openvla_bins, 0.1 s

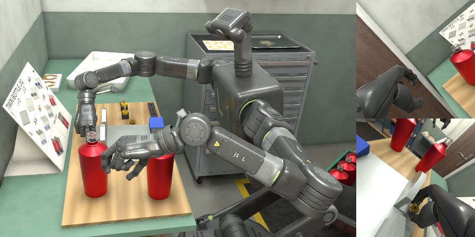R -322 82 1335, -5 89 46, 15 46 -88, 20, tips 14 30 124, 23 64 125, 6 66 126, -10 43 56, -22 42 51. L -143 129 874, -46 79 41, 89 40 24, 40, tips 15 -19 124, 24 -75 126, 7 -74 125, -10 -40 66, -21 -39 59. Base. Camera 762, 5 -89 -46

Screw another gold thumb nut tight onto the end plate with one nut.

115 127 127 128 128 128 55 128 128 128 128 130 128 128 129 128 128 128 128 128 128 128 129 127 128 128 128 128 107 128 128 128 128 128 128 128 128 128 128 128 128 128 128 128 128 128 128
